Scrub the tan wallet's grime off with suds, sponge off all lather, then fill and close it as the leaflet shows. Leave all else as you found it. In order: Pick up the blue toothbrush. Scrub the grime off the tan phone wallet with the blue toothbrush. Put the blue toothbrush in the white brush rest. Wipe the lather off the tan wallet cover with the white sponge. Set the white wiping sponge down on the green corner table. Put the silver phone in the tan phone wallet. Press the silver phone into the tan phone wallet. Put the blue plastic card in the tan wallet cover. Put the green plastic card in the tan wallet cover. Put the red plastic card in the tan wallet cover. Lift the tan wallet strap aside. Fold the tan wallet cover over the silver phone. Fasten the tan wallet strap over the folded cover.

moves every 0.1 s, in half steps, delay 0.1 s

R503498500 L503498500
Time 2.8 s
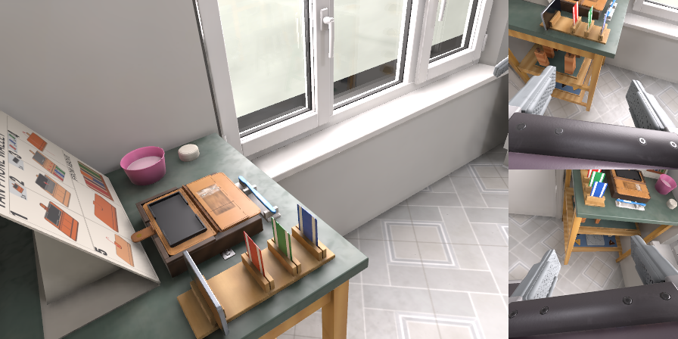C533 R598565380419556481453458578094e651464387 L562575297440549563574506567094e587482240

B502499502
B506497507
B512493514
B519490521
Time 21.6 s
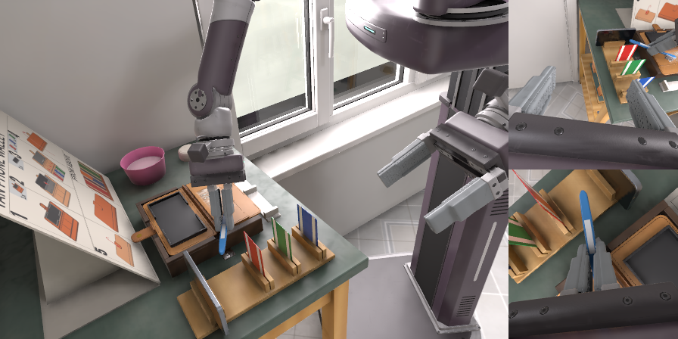C533 R472610365503585447400500496010e502506423 L538575336416549476476506597094e600482332

R524498524
R504500511
R470500489499500499500
R490500502
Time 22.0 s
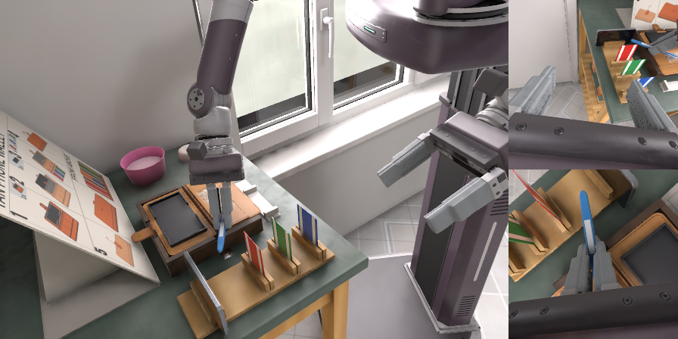C533 R471610366502584447400500496010e502506424 L538575336416549476476506597094e600482332

R527500524
R506500511
R471500488
R490500502496500499500
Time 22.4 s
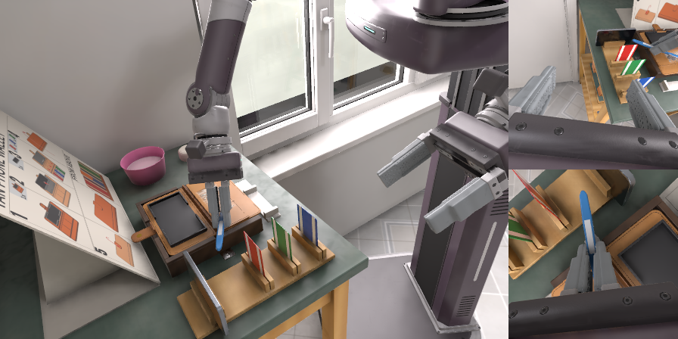C533 R471610367502584446400500496010e501505425 L538575336416549476476506597094e600482332

R526498525
R505500512
R470500489
R492500501
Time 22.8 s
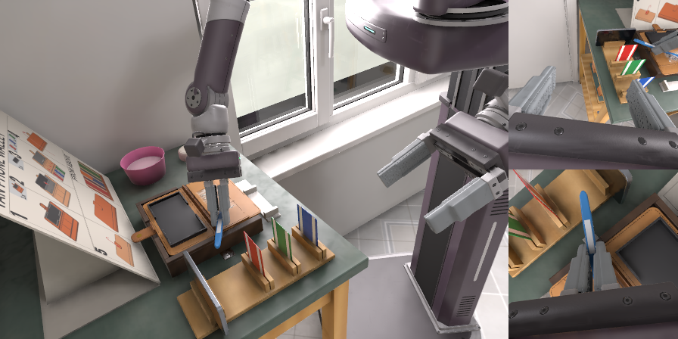C533 R470610368503584445400501496010e500505426 L538575336416549476476506597094e600482332

R527500524e496470499
R505500510
R465500485497500500500
R464500484497500500500
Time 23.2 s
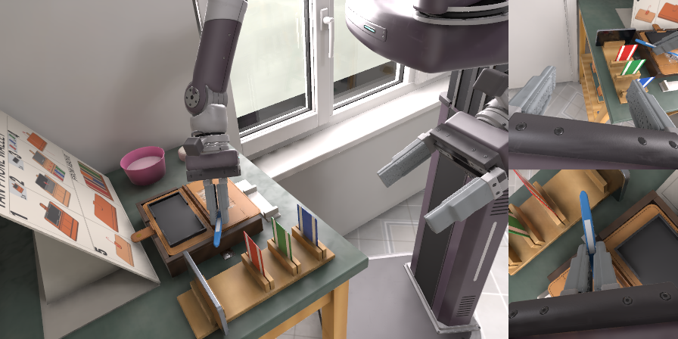C533 R469610369503584445400501496010e499505426 L538575336416549476476506597094e600482332

R483498493
hold
hold
hold
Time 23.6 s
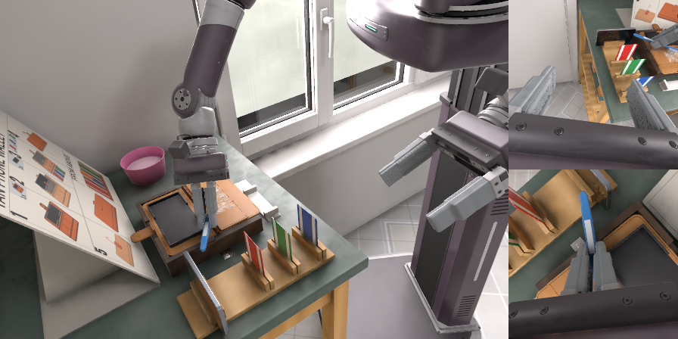C533 R465610367503583445400501496010e499509426 L539575337416549476476506597094e600482332

R501502501
R516502512
R543502530
R534502528
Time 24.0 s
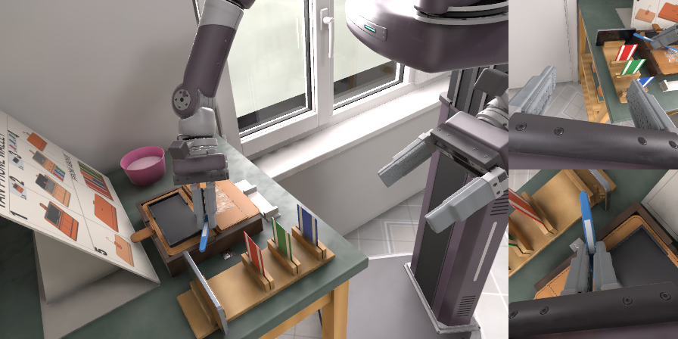C533 R465610367502583444400500496010e499508426 L538575336416549476476506597094e600482332

R484500497499500499500
R474498493
R515498519
R521498521
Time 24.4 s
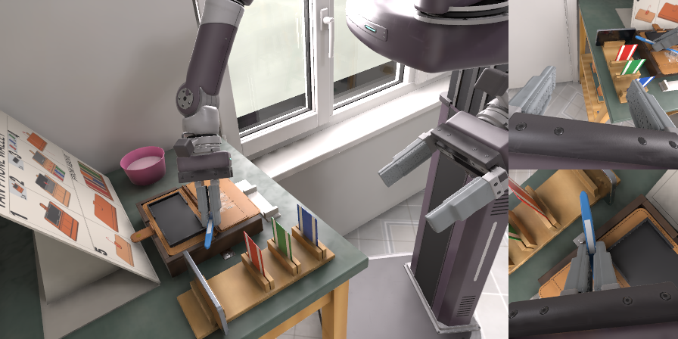C533 R466610369503583444400501496010e498507427 L538575336416549476476506597094e600482332

R480500496497500500500
R473500492
R514500518
R521500521
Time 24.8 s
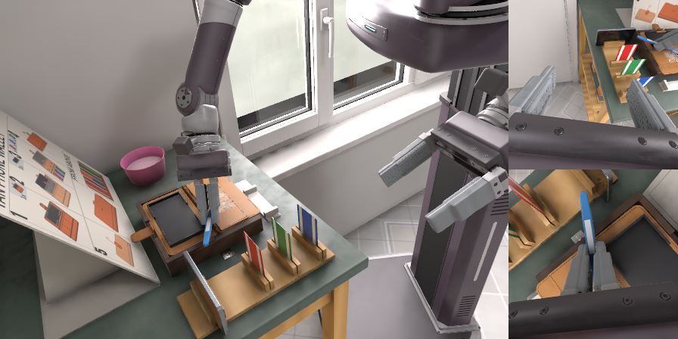C533 R466610370503582443400501496010e498507428 L538575336416549476476506597094e600482332

R481500497
R475500492
R514500518497500500500
R521498521
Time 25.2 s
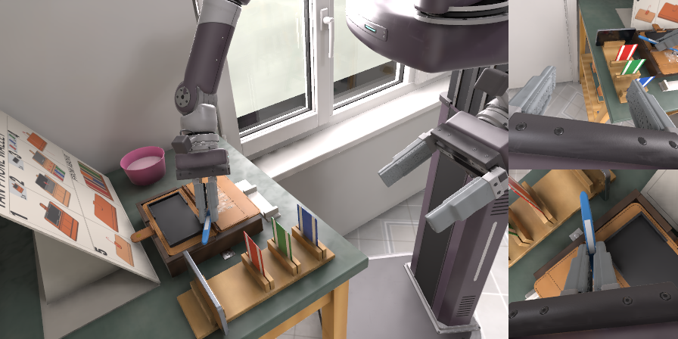C533 R465610371503582443400501496010e497507429 L538575336416549476476506597094e600482332

R481500497
R474500493
R514500518
R521500521497500500500
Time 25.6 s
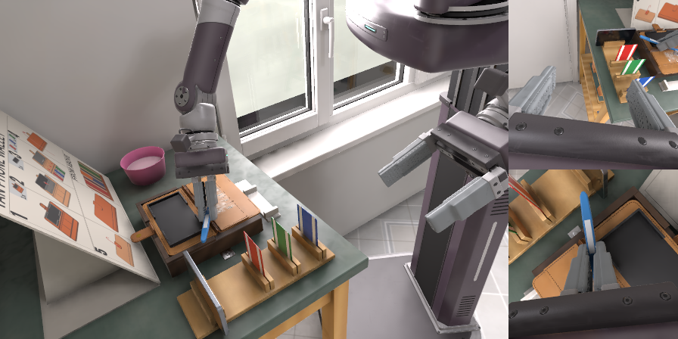C533 R464610372503582443400501496010e497507429 L538575336416549476476506597094e600482332

R481500497
R474500493
R514500518
R521500521497500500500
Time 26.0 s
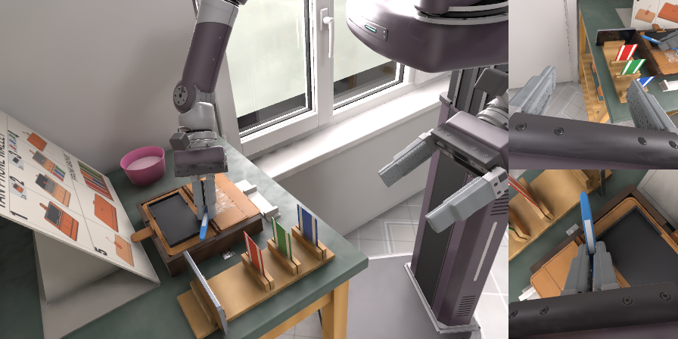C533 R463610374503582442400501496010e496507430 L538575336416549476476506597094e600482332

R483500495
R475500492
R514500518
R520500523496500502500
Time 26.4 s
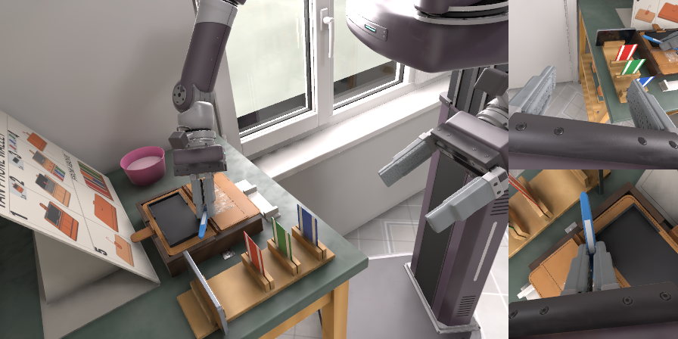C533 R463610375503581442400501496010e496507431 L538575336416549476476506597094e600482332

R480500496
R474500493
R514500518
R520500520
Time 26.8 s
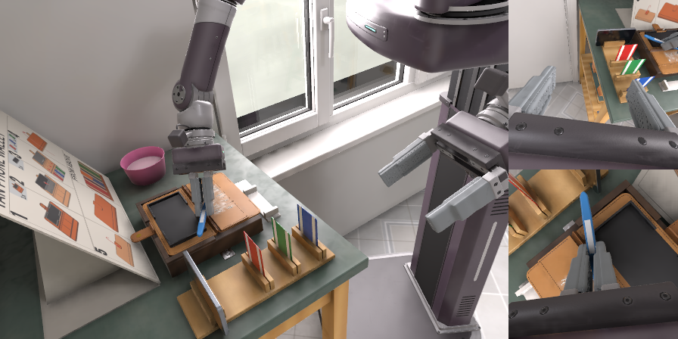C533 R462610376503581441400501496010e495507432 L539575336416549476476506597094e600482332

R480500496499500499500
R474500493
R515500519
R521500521
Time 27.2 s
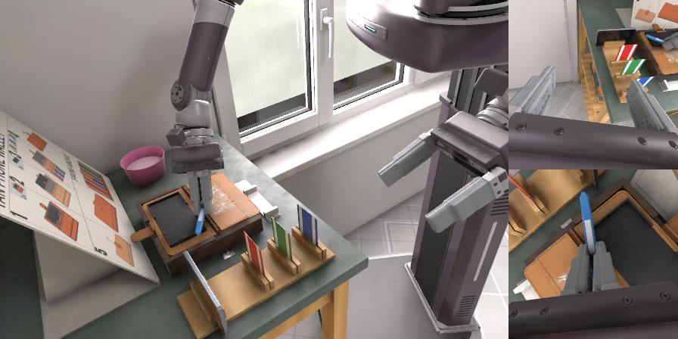C533 R461610377503580441400501496010e494508433 L538575336416549476476506597094e600482332

R480500496497500500500
R475498492
R515498519
R521500521
